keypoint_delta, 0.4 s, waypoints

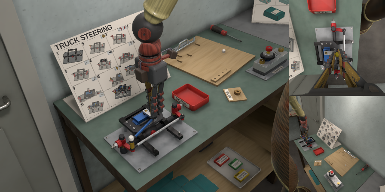R -13 620 740, 1 100 0, 63 -1 -78, 11. Base. Camera 1621, -4 61 79, 100 7 0

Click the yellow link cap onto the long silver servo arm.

R501510500505500491491500509 B501500500
